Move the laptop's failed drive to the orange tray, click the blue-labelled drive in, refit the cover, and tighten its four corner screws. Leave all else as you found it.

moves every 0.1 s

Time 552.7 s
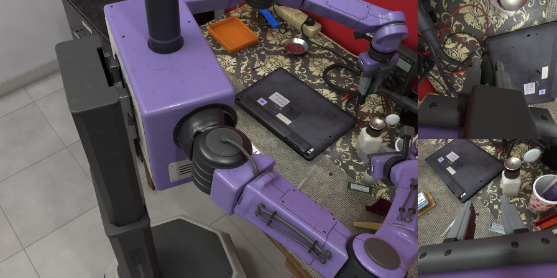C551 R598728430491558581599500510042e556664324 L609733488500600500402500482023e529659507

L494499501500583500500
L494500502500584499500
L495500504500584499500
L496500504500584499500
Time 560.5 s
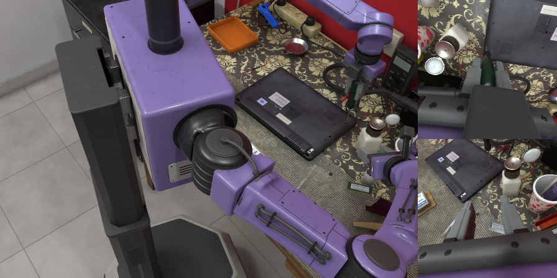C551 R598728430491557581599500510042e555664323 L595726477500600500445500584023e525648517

L478500492500581500500
L480500492500582500500
L481499492500582500500
L483499492500582500500
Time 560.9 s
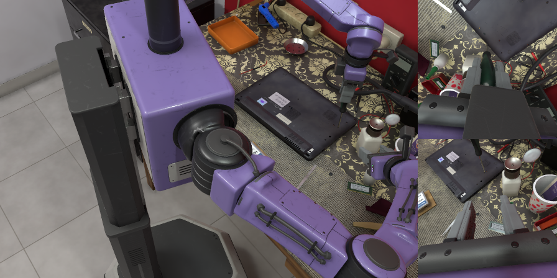C551 R598728430492557581599500510042e555664323 L589726475500600500518500598023e523645520

L484500491500581500500
L485500490500581500500
L486500489500581500500
L486500488500582500500
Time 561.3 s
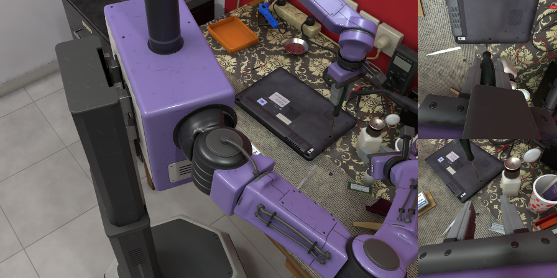C551 R598728430492557581599500510042e555664323 L584726472500600500592500540023e522643521

L486500486500582501500
L486500485500582501500
L486499483500581500500
L486500482500581500500
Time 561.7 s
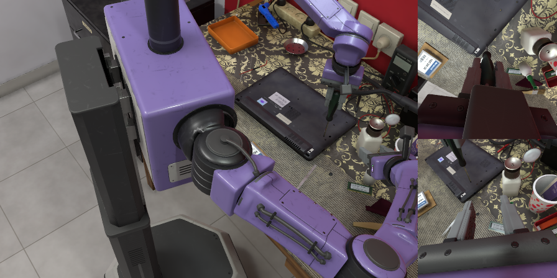C551 R598728430492557581599500510042e555664323 L580726467500600500590500456023e522642521

L485500481500581500500
L484501480500582500500
L484503480500582500500
L485505482500578500500
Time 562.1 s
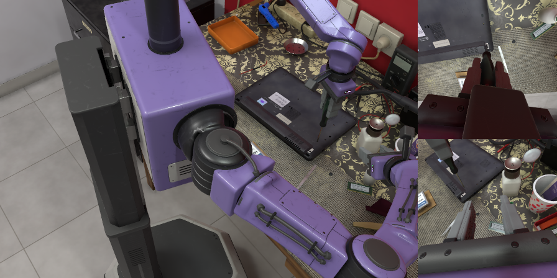C551 R598728430492557581599500510042e555664323 L575726461500600500524500403023e522640519

L489504487500557500500
L494503493500534500500
hold
hold
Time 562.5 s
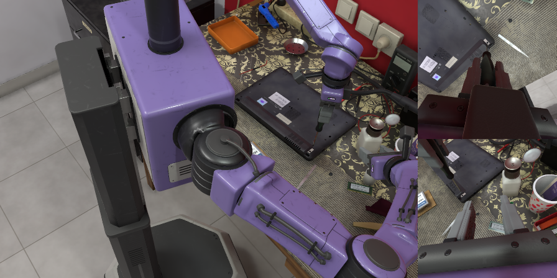C551 R598728430492557581599500510042e555664323 L573727458500600500475500403023e523640518

L499500500
hold
L499500500
L498506500
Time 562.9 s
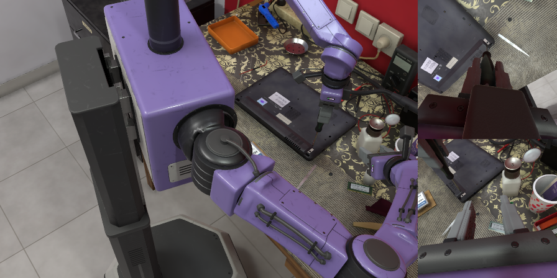C551 R598728430492557581599500510042e555664323 L572727458500600500474500403023e523640518

L496512499
L496515499
L497513499
L499510500
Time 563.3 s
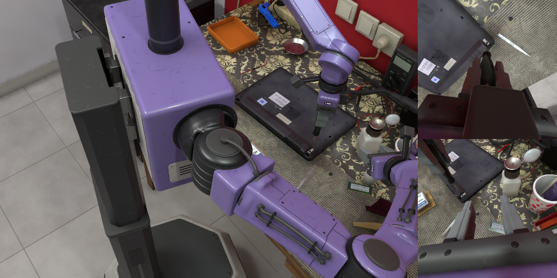C551 R598728430492558581599500510042e555664323 L571732458500600500474500403023e523642518

L500507500
L500506500
L500505500
hold
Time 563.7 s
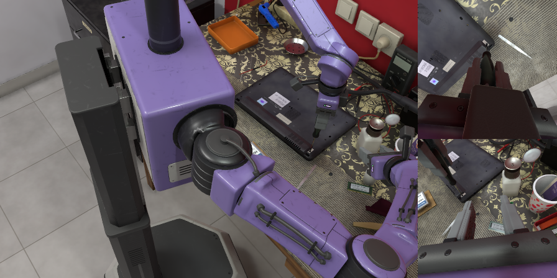C551 R598728430492558581599500510042e555664323 L572734458500600500474500403023e524643517

hold
hold
hold
hold
hold
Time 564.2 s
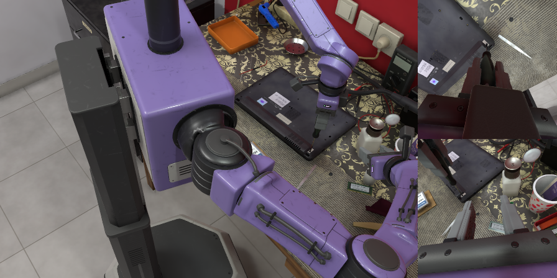C551 R598728430492557581599500510042e555664323 L571734458500600500474500403023e524643517

L500501501499496500500
L500501502499476501500
L500501503500452501500
L500501504500432501500
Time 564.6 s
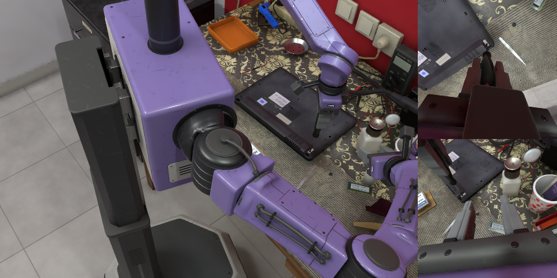C551 R598728430492558581599500510042e555664323 L572734458500600499501499400023e524644518

L499502505500422501500
L498502505500418501500
L497502505500416501500
L496502504500416500500
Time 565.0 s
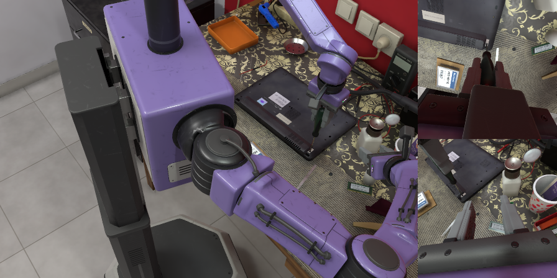C551 R598728430492558581599500510042e555664323 L571734460500600500576500436023e523645520

L495502503500416500500
L495502501500416500500
L495502500500416501500
L495502499500416500500e498505505
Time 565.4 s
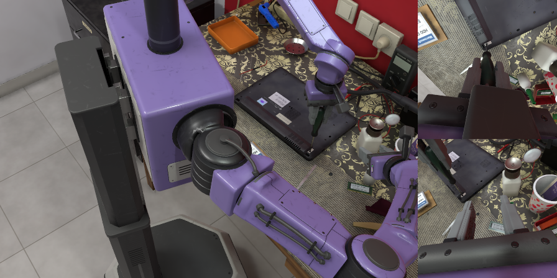C551 R598728430492557581599500510042e555664323 L570734460500600500600500507023e522647522

L495502498499416500500e498504505
L495502497499416500500e499506504
L496502496500416500500e499508504
L497502495500416500500
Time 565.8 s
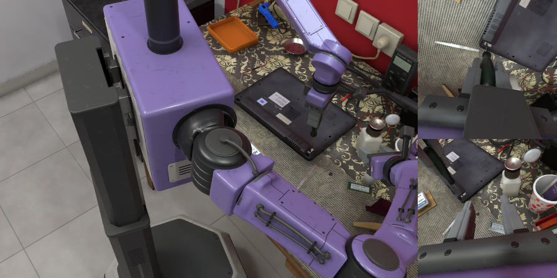C551 R598728430492557581599500510042e555664323 L568734460500600500548500588023e522648523

L499502495500415500500
L500502495500415500500
L501502495499415500500
L502502495500416500500
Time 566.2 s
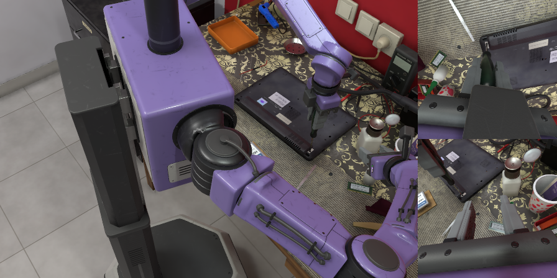C551 R598728430492557581599500510042e555664323 L568734458500600500462500592023e522651523

L503502496500416500500
L504502496500416500500
L505502497500416500500
L506502498500416500500
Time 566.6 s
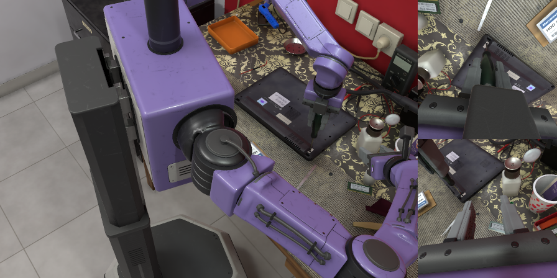C551 R598728430492557581599500510042e555664323 L569734457500600500404500529023e523655523

L506502500500416501500
L506502501500416500500
L506502502500419500500
L504502502500440500500
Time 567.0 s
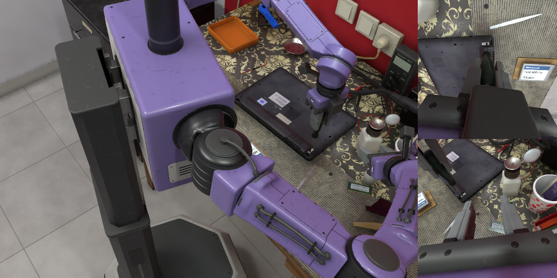C551 R598728430492557581599500510042e555664323 L570734457500600500416500446023e523660523

L503502502500464500500
L501502501
hold
hold
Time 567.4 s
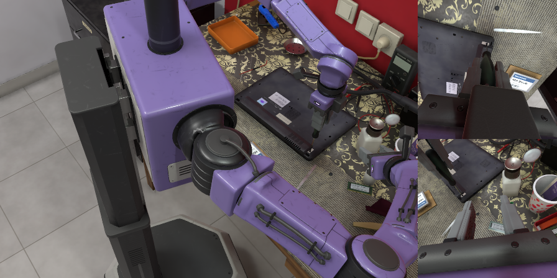C551 R598728430492557581599500510042e555664323 L571734457500600500429499429023e522661523

hold
hold
L500499500
L500497500499504500500
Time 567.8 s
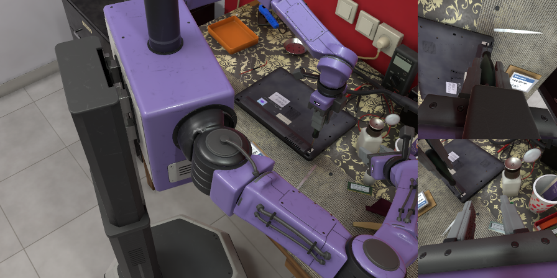C551 R598728430492557581599500510042e555664323 L571734457500600500430500429023e522661523

L499497500499525500500
L497497499499549500500
L495498499500569499500
L495498499500578499500
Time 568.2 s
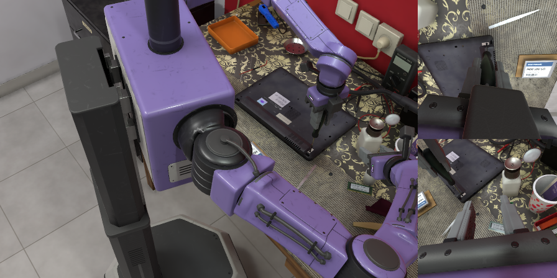C551 R598728430492557581599500510042e555664323 L570733457500600499404499471023e522659524

L494499501500582499500
L495499502500583499500
L495500503500584500500
L496500504500584500500
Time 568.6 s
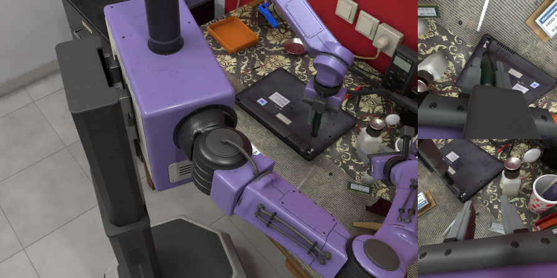C551 R598728430492557581599500510042e555664323 L568733457500600499417500555023e522654524

L497500505500584499500
L498500505500584499500
L499499505499584499500
L500500506500584500500
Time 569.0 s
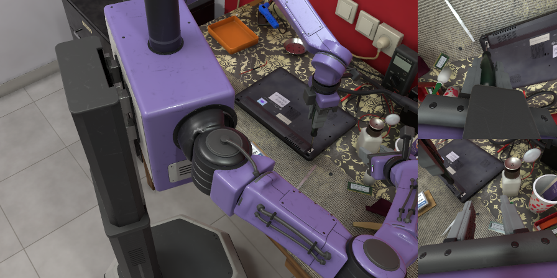C551 R598728430492557581599500510042e555664323 L568733458500600499480501598023e522651524

L502499505500584500500
L503500505500584500500
L504499504499584499500
L504500503499585499500
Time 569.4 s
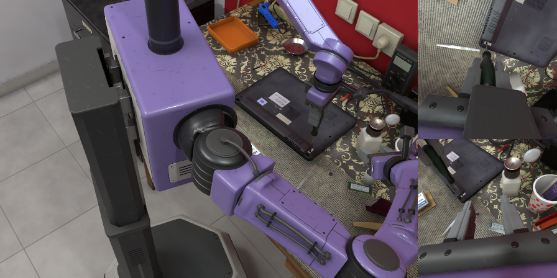C551 R598728430492557581599500510042e555664323 L569733460499600499572501569023e522647523

L505500502499585499500
L505500501500585499500
L505499500500584499500
L505499498500584499500
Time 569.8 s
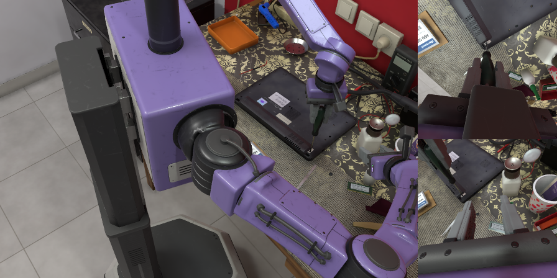C551 R598728430492558581599500510042e555664323 L570733460500600499600500498023e522645522

L505499497500584500500
L504500496500584500500
L503500496500584500500
L502500495500584499500
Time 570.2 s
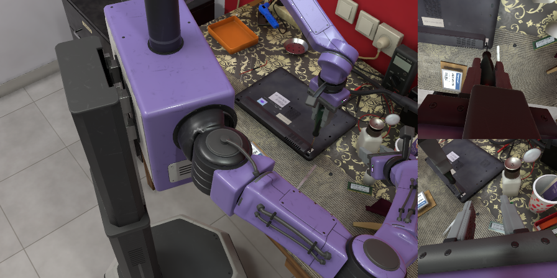C551 R598728430492558581599500510042e555664323 L571733459499600499552500414023e523644519

L501499495500585499500
L499499495500581499500
L499500496500560500500
L499500497500535500500
